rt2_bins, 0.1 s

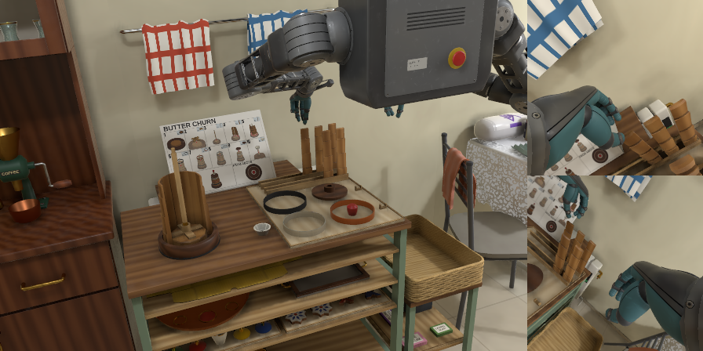R 460 -260 272, 0 0 -100, 98 18 0, 24, tips 15 28 124, 24 66 125, 6 66 126, -10 41 66. L 636 31 254, 8 0 -100, -100 0 -8, 23, tips 15 -28 124, 24 -66 125, 6 -66 125, -10 -40 66. Base. Camera -975 679 749, 89 -26 -38, -31 -95 -8

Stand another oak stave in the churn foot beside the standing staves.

0 128 128 128 128 128 128 192 128 128 128 128 128 128 128 128 128 128 128 128 128 127 119 128 128 130 193 128 128 128 128 128 128 128 128 128 128 128 128 128 128 128
